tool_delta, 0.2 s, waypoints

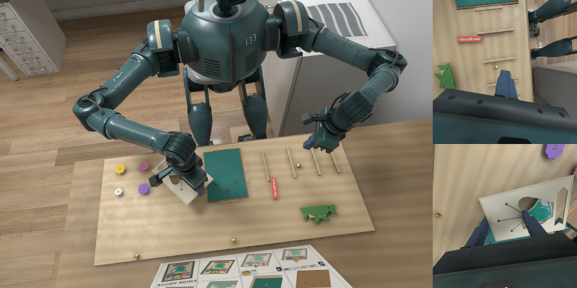R -116 777 323, -1 100 0, -72 -1 69, 71. L 231 744 424, -30 95 8, 24 0 97, 0. Base. Camera 851, -5 86 50, 100 5 0

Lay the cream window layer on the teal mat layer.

R448486500500498529489 L500500500500500500501 B500500500
